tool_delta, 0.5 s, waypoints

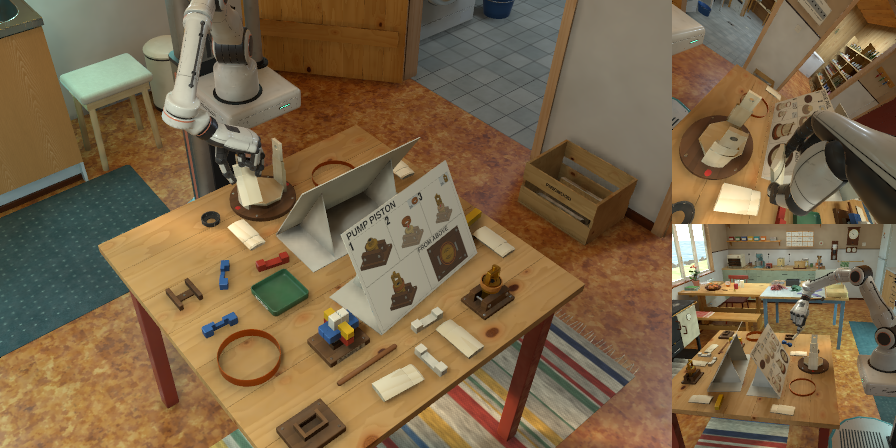R -258 1247 1567, 8 100 -7, 92 -4 39, 32, tips 21 31 176, 21 103 178, 9 64 89, -14 60 80, -31 60 72. Base. Camera 1464, 0 68 74, 100 0 0

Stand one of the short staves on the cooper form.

R537586575511557467485t502531492i504469492m500500500r499500501l501500500 B500500500
